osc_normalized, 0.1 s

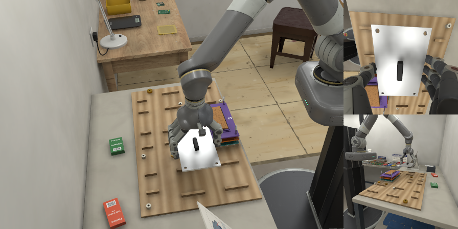R 552 212 139, 2 0 -100, 99 15 2, 118, tips 0 -74 176, 30 68 178, 0 68 178, -30 68 178. Base. Camera 560 1025 966, 6 -76 -65, -100 -2 -7

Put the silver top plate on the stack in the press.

[-0.054, -0.134, 0.036, 0.000, 0.000, 0.000, -0.37, 0.000, 0.000, 0.000, 0.000, 0.000, 0.000, 0.000, 0.000, 0.000, 0.000, 0.000, 0.000, 0.000, 0.000, 0.000]
